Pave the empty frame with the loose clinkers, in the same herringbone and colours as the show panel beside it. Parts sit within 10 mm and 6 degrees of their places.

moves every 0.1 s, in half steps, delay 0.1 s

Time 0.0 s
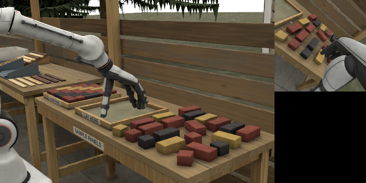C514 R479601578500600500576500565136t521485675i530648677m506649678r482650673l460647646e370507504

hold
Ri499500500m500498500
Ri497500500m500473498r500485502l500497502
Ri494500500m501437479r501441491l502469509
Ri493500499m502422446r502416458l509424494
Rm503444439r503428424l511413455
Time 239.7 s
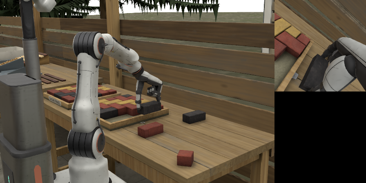C514 R507629689501600500580499560077t522499677i521631678m509564589r486560580l469560572e452537569

R397498540
R398496539
R398496542
R404498537501500502500
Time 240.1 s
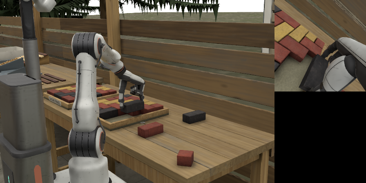C514 R484629699501600500580499560077t521499677i521631678m509564589r486561579l469560572e449538574

R415496532
R435494526
R458496517
R476496507
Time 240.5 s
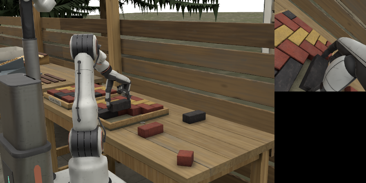C514 R468630706501600500580499560077t521499677i521631678m509564589r486561579l469560572e446540581

R491494501
hold
hold
hold
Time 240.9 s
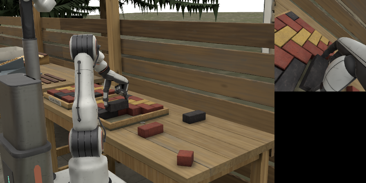C514 R466630707500600500580500560077t521499677i521632678m509564589r486561579l469560572e445540582

hold
hold
R502494496
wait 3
R500512497
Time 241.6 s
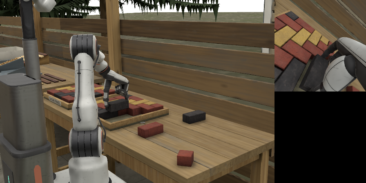C514 R466630707500600500580500560077t521499677i521631678m509564589r486561579l469559572e445540582

R502530499
R502542499
R500540500
R497534500
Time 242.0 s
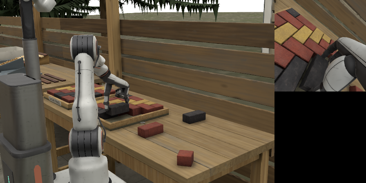C514 R466636707500600500580500560077t521499677i521632678m509564589r486561579l469560572e445541584

R496528501
R496516501
R499510498t501530500i502470500
R500502500t500510501i500490501
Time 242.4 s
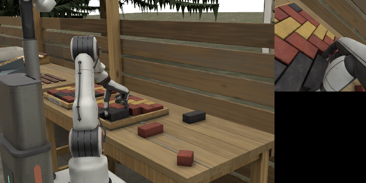C514 R465644708500600500580500560077t521499677i521632678m509564589r486561579l469560572e445542587

Rt500499500i500501500
Rt500499500i500501500
Rt500499500i500501500
hold
R499498496502500499500
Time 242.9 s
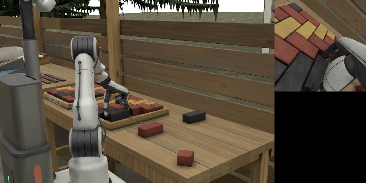C514 R465644708500600500580500560082t520496676i521634678m509564589r486561579l469560572e445542587

R498494494505500494500t501501501
R498488494511500488500
R498484494515500483500
R500484497513502481500t500501500
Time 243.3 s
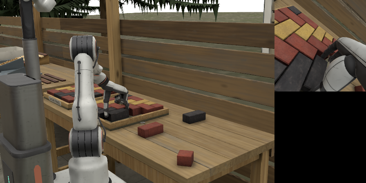C514 R465643708506600505580492560082t521496677i521634678m509564589r486561579l469560572e444541585

R511490505508502487500
R520496515r501500500l499500500
R526498516t500504500
R523498516t500507501
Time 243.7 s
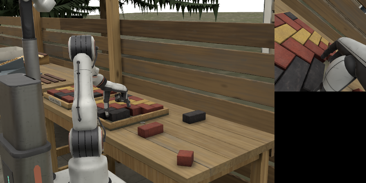C514 R468641710514598510579483559086t521492676i521634678m509564589r486561579l468559572e444541584

R515498507t500507501r499500500l501500500
Rt500509501l501500500
Rt500508501
R502496499t500507501
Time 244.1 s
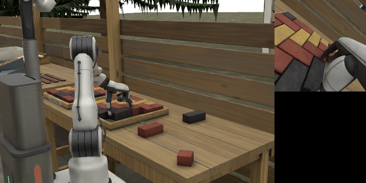C514 R470641711514599510579483558082t521495676i521634678m509564589r486561579l468560572e444542586

hold
R502494499t500505501i500501500
R499478498500500503500t500504502
R502460496498500504500i500501500
R528446495494500509500
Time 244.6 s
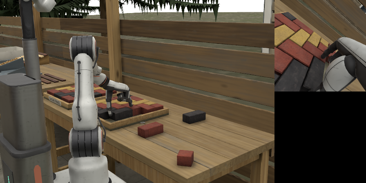C514 R470640711513599510579483559082t521496677i521635678m509564589r486561579l468560572e444541585

R559448493489500515500t499500500i500502500m500499503r500499502l501499502
R588466490487500516500t500497499i500503500m500498509r500499505l502497507
R606484487489502515500t500495498m500498516r500497514l502496512
R612496486492502510500t501496499i501498500
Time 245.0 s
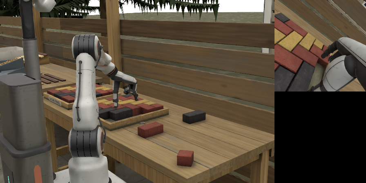C514 R481630709505600503580494559080t521498678i521637678m509563592r486560582l469558574e448541583

R609498485498502504500t501502500i501493501m500500505r500499505l501500504
R609500485t501500500i500501500m500500502r500500502l500500502
R611500484502502499500t500500499i500503500
R611500484t500498499
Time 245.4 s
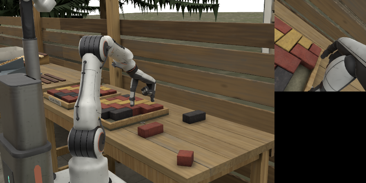C514 R505630706499600500581501558079t522497677i522634679m509562604r486558592l470556583e455542585

R608500483500502497500
R606500485500504497500
R606500485
R609500485
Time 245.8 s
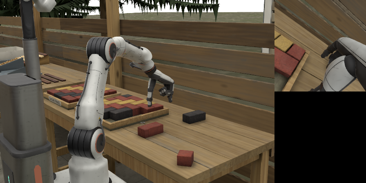C514 R528631703499600499582501557083t522495676i521637678m509561605r486557593l469555585e463544588

R608500483502502499500
R606502485
R606504485
R591510488502502496500
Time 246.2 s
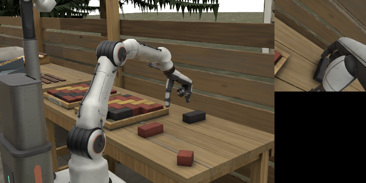C514 R552632700499600499583501556083t522495676i522637678m509561605r486557593l469555585e473549591

R577516488
R552516491502502499500
R533512494
R513504498
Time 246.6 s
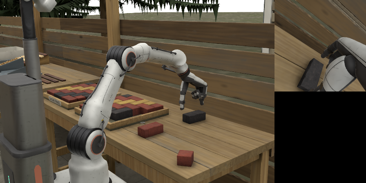C514 R569635697499600500583501556083t522495676i522637678m509561605r486557593l469555585e481554595

hold
hold
hold
hold
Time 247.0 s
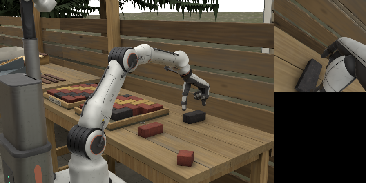C514 R571636697500600500583500555083t522495676i522637678m509561605r486557593l469555585e482555595

hold
R499518498
R500536497
R500544497
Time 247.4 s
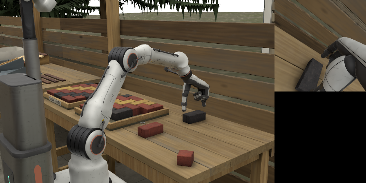C514 R571639697500600500583500555083t522495676i522637678m509561605r486557593l469555585e482555595

R499538496
R498526497
R499516498
hold
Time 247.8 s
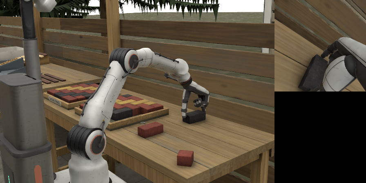C514 R571646697500600500583500555083t522495676i522637678m509561605r486557593l469555585e483556596

hold
Rt500505501i500498500
R500498497t500511501i500493500
Rt500510501i500489500
Rt500501500i500490500
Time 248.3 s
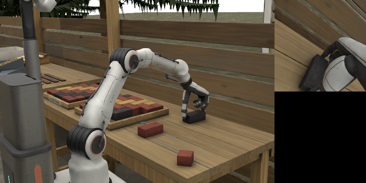C514 R571647697500600500583500555079t522498676i522634678m509561605r486557593l469555585e483556596

Rt500514502i500489502m500500498r500500499l501501498
Rt500530501i501475502m500500495r500500496l501501496
Rt501544499i502463500
Rm500500495r500500496l501501496
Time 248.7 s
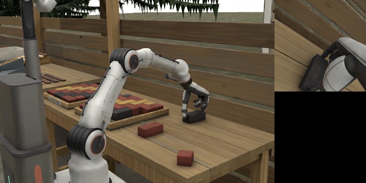C514 R571647697500600500583500555077t522498677i521632679m509562602r486557591l470556582e483556597

Ri502462499m500500495r500500496l501501496
Rr500500496
Ri502461499m500500496r500501496l500501497
R499496498m500500496r500501496l500501497
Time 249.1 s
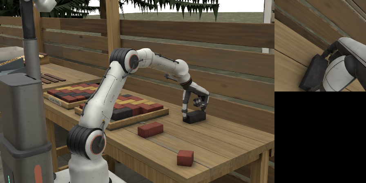C514 R571647697500600500583500555076t522500677i521632679m509562596r486557586l470557578e483556596

R498482497
R498460497m500500496r499501496l500501497
R499424498
R490396500m500501497r499501497l500501498
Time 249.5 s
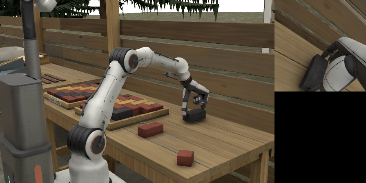C514 R571642697500600500583500555076t521500677i521632679m509562592r486559582l469559574e483556596

R454410500
R416440502500498500500m500502498r500502499
R393472504
R387488506500498500500
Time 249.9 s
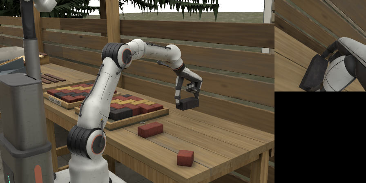C514 R559627698500600501583499556077t521500677i521632679m509563589r486560580l469559573e476550592

R387500506498496501500
R389502505
R389500505498498501500
R386500504
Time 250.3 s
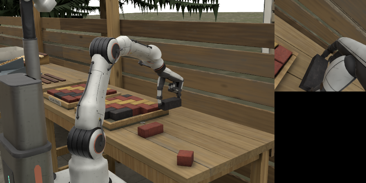C514 R535628700501600500582499557077t521500677i521632679m509564589r486560580l469559573e465544586

R387500506498496501500
R386500504
R389498505
R389500505501498502500
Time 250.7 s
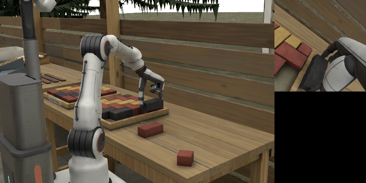C514 R511629702501600500581499558077t521500677i521632679m509564589r486560580l469559573e457541582

R399500505
R413498502500498503500
R438496502
R461496500
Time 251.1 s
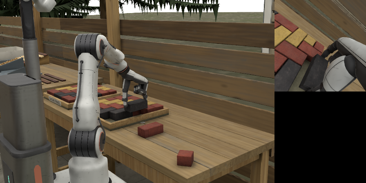C514 R490629703501600501580499559077t521500677i521632679m509564589r486560580l469559573e451539580

R483496500
hold
R500494497
hold
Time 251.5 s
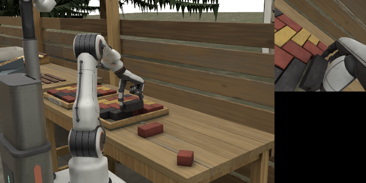C514 R486630704500600500580500559077t521500677i521632679m509564589r486560580l469559573e450539580

R500496497
R502500499
R502506499
R500510497
